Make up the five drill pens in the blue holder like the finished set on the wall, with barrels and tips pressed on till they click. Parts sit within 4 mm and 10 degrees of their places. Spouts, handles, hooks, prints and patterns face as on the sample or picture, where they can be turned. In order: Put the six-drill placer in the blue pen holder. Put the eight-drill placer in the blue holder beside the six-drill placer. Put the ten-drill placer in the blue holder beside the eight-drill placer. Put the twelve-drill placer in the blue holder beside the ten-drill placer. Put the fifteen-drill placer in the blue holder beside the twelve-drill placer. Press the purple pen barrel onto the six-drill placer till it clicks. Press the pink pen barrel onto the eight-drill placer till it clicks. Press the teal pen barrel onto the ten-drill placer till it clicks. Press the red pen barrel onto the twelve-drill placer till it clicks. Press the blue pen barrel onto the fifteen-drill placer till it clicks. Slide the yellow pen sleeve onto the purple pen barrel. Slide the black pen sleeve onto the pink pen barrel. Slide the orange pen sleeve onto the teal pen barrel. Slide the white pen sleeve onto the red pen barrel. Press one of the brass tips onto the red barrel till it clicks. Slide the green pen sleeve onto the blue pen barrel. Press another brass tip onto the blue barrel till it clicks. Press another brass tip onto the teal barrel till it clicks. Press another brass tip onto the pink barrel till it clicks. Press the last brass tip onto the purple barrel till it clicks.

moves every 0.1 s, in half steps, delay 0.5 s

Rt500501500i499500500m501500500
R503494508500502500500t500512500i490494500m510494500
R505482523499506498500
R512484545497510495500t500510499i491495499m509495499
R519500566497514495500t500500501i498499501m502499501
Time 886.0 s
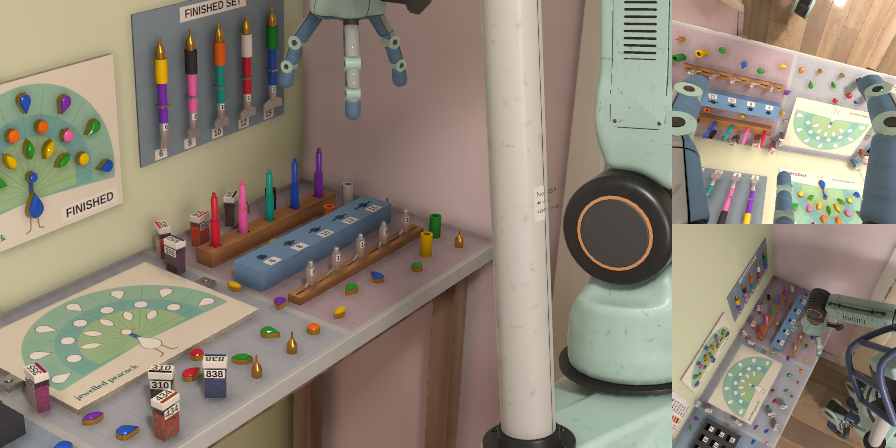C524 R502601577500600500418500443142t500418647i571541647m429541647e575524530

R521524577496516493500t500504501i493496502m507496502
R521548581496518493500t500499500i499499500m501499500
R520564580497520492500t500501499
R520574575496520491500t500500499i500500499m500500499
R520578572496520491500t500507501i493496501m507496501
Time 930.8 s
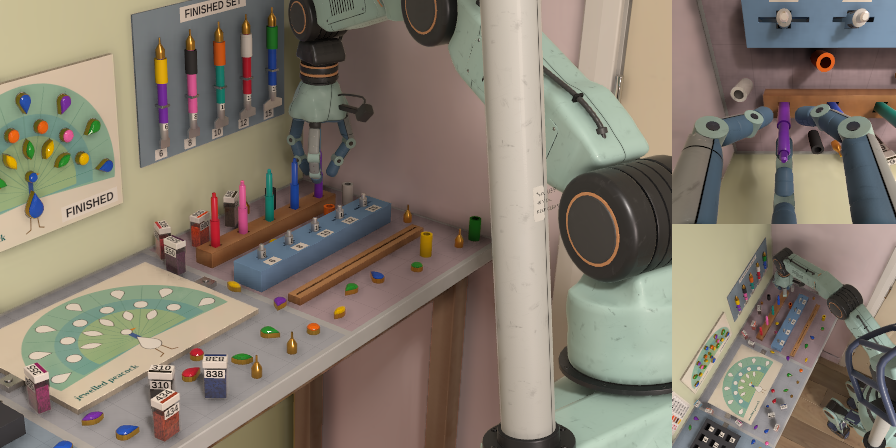C524 R494664666500600500407500463026t500479647i518510646m482511646e536577593

R501500502t500506500i496498500m504498500
Rt500504500i495498500m504497500
Rt500504500i496498500m504497500
Rt500505500i495497500m504497500
Rt500503500i499499500m504497500
Rt500504497i493496496m506496496
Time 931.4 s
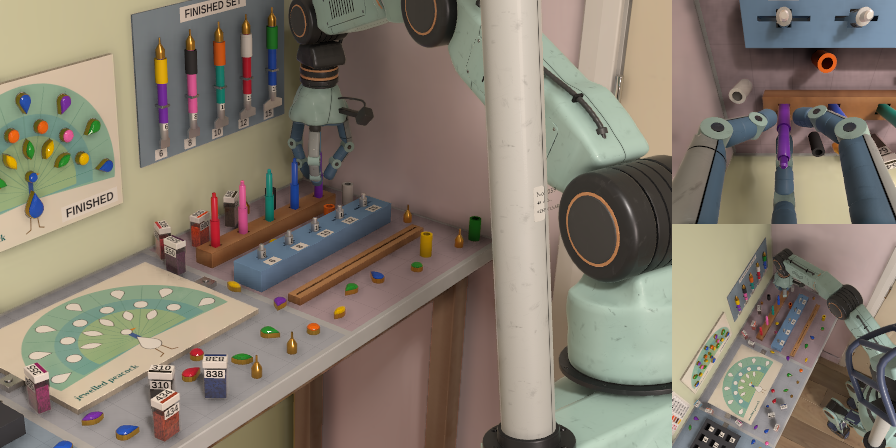C524 R494665666500600500407500463019t500484646i516509647m485509646e535578593

Rt500510494i486492491m513492491
Rt500514491i480489487m518490487
R500496500i482489488m518491489
R502474499
R500452496t500513493
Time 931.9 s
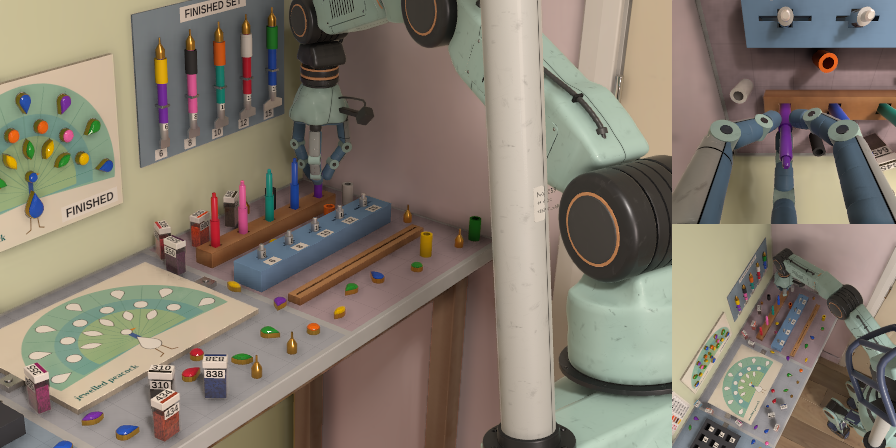C524 R494665666500600500407500463011t500488647i513507648m488507647e536578593

R497444481i482490488
R493446459
R486446438
R479448419
R475456409
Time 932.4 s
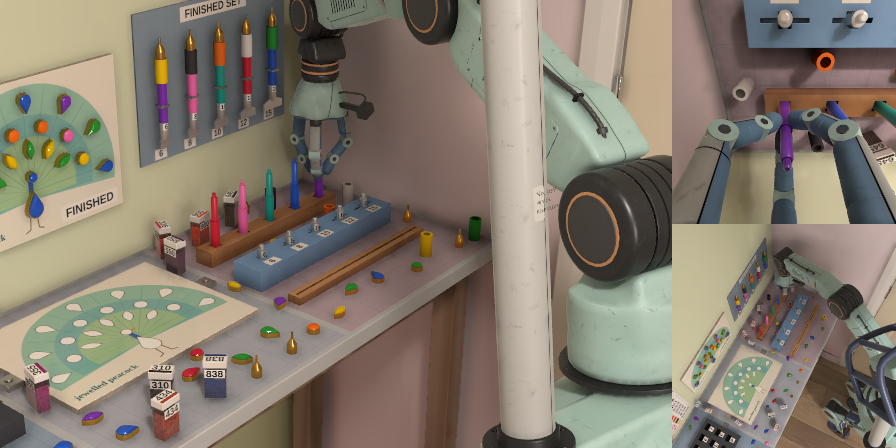C524 R494661666500600500407500463008t500489645i511506646m489506646e536577593

R472464404
R469474403
R468484402
R465494401
R463502402
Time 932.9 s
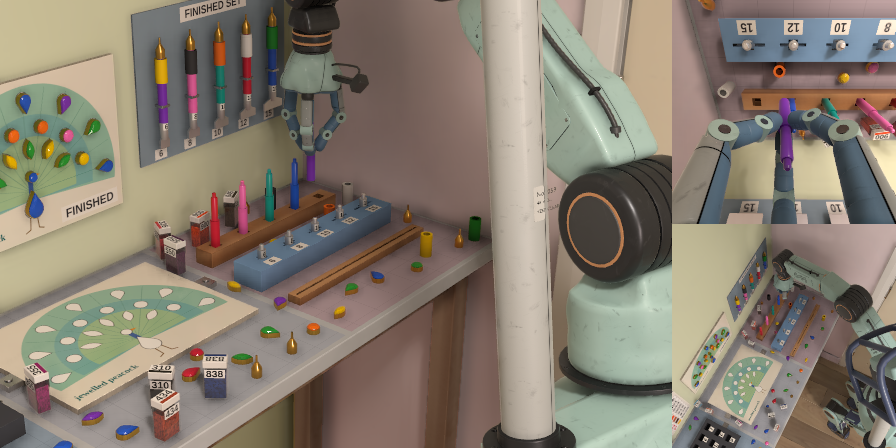C524 R490646650500600501407500463008t500489645i511506646m489506646e537561582

R466516406
R468528413
R475530435
R484528460
R493518481
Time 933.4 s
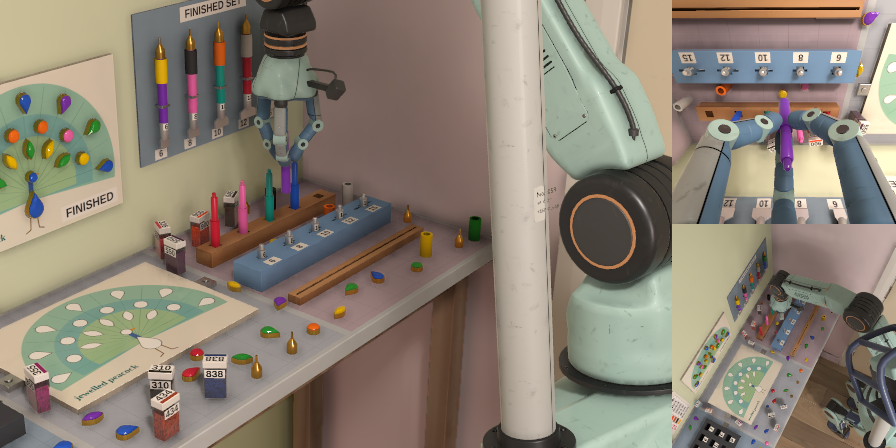C524 R482642623500600501407501463008t500489645i511506646m489506646e538546566

hold
hold
hold
R501510502497500502500
R502520503495500503500
